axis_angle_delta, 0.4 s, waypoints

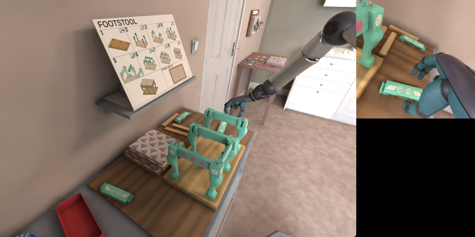R 522 -417 133, 19 21 -96, 96 -25 14, 53, tips 15 13 124, 24 81 125, 6 81 125, -10 40 66, -21 39 60. Base. Camera 506 487 659, 30 -78 -55, -93 -36 1

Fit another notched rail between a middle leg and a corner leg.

position: 4.0 -0.9 -7.9; rotation: -0.66 0.51 0.55 19.4; thumb: 0.0 0.0 0.0; middle: 0.0 0.0 0.0; ring: 0.0 0.0 0.0; little: 0.0 0.0 0.0
